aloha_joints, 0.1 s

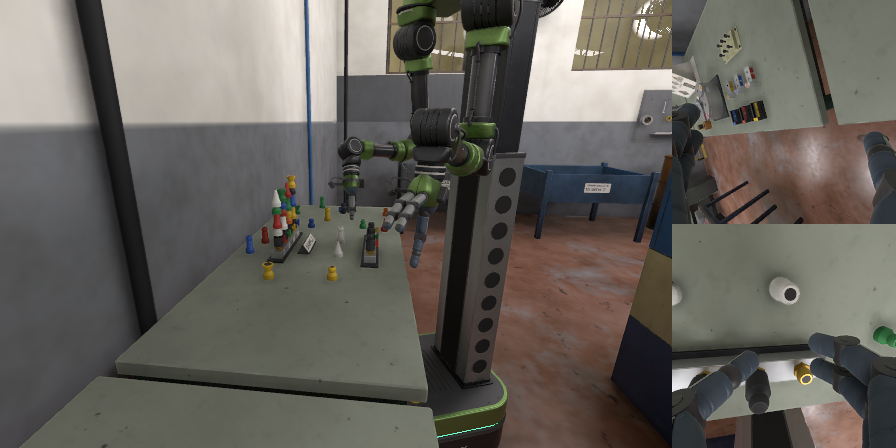R joints -16 -17 112 26 -82 118, 339 -122 129, -7 -19 -98, -20 -96 20, 40, tips 0 -29 145, 12 28 146, -12 28 147. L joints 43 -6 116 0 -105 0, 405 523 242, 52 49 -70, -51 -47 -72, 126, tips 0 75 145, 12 -74 147, -12 -74 147. Torso joints 800. Base. Camera 658 1074 462, -20 -93 -29, -98 21 0
[0.748, -0.104, 2.032, -0.005, -1.827, -0.002, 1.00, 0.000, 0.075, 0.145, 0.012, -0.074, 0.147, -0.012, -0.074, 0.147, -0.280, -0.302, 1.953, 0.447, -1.435, 2.056, 0.32, 0.000, -0.029, 0.145, 0.012, 0.028, 0.146, -0.012, 0.028, 0.147, 0.800, 0.000, 0.000, 0.000]

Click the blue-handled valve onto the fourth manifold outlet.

[0.747, -0.104, 2.032, -0.005, -1.827, -0.001, 1.00, 0.000, 0.075, 0.145, 0.012, -0.074, 0.147, -0.012, -0.074, 0.147, 0.006, -0.309, 1.947, 0.429, -1.417, 2.059, 0.32, 0.000, -0.030, 0.145, 0.012, 0.028, 0.146, -0.012, 0.028, 0.147, 0.800, 0.000, 0.000, 0.000]
